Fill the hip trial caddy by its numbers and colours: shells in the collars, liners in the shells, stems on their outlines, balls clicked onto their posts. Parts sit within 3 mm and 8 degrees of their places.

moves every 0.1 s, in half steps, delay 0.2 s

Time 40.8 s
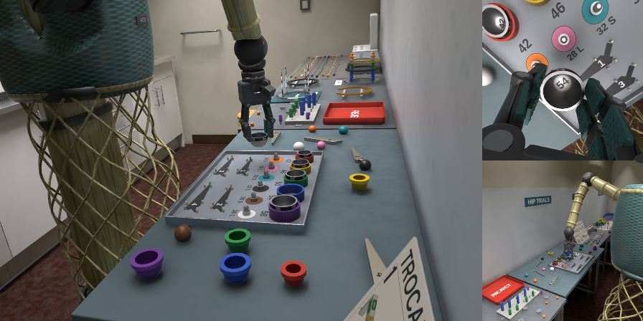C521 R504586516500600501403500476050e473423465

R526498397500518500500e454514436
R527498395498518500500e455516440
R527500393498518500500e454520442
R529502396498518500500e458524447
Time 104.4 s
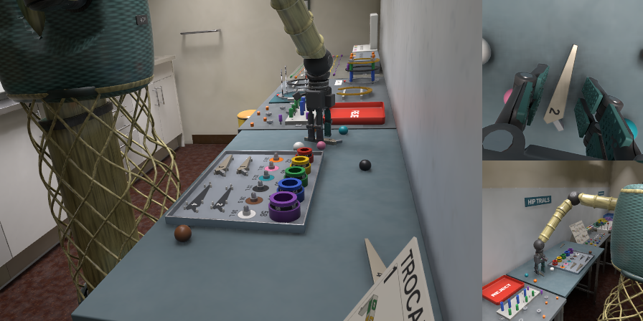C521 R554606560500600500559500581046e498462497

R500498500
hold
hold
hold
R500500502
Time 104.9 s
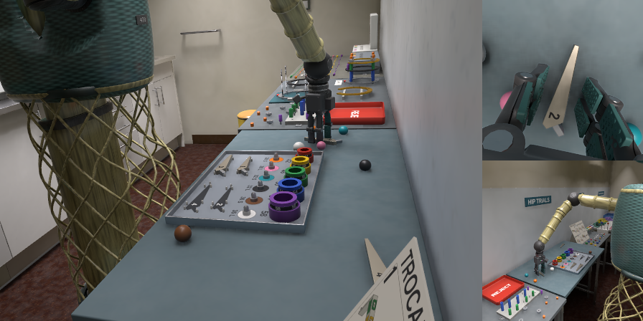C521 R554607560500600500559500581046e498462497

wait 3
R500498502500500500460
R500498502500500500460
R500500500500500500460
R500500500500500500475
hold
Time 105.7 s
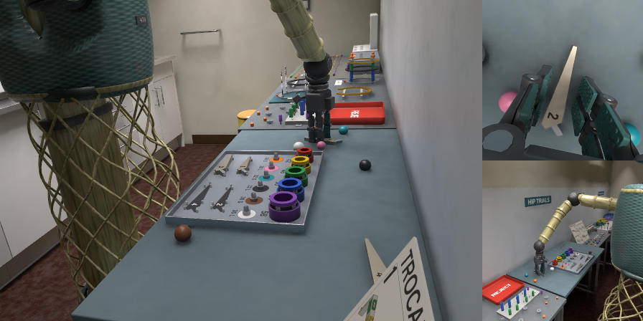C521 R554606560500600500559500581025e498462498

hold
R498486500e496498487
R498462498e493476484
R487442483e487450475
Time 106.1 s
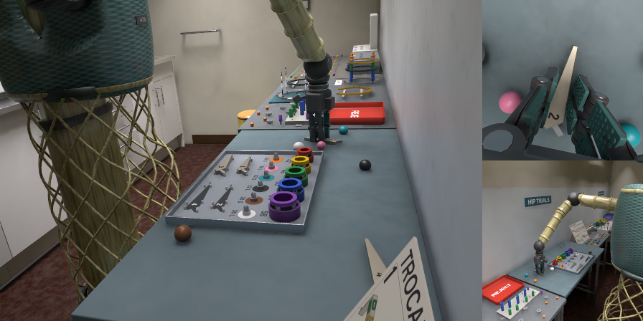C521 R554606560500600500559500581021e498462498

R469430461500504500500
R451438437500512500500
R439458419500520502500e462436433
R430482411500526502500
